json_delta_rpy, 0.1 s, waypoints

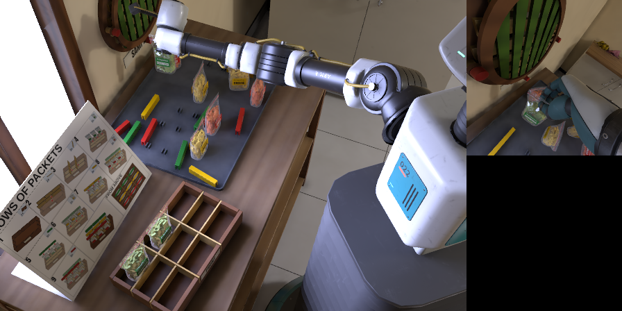R 351 -819 1020, 23 -11 -97, -39 -92 1, 0, tips 17 45 122, 21 59 124, 4 56 121, -10 40 67, -22 39 60. Base. Camera 513 340 2044, -18 -55 -82, -95 31 0

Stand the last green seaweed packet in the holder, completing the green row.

{"arm": {"position": {"x": 34.7, "y": 70.8, "z": -1.2}, "rotation": {"roll": -1.0, "pitch": 0.8, "yaw": 13.7}, "thumb": {"thumb_x": 0.7, "thumb_y": 18.0, "thumb_z": -9.3}, "index": {"index_x": -0.5, "index_y": -7.4, "index_z": -2.8}, "middle": {"middle_x": -0.2, "middle_y": -4.6, "middle_z": -2.4}, "ring": {"ring_x": -0.1, "ring_y": -0.7, "ring_z": -0.3}, "little": {"little_x": 0.9, "little_y": 0.2, "little_z": -0.7}}, "base": {"forward": 0.0, "left": 0.1, "turn_left": 0.0}}
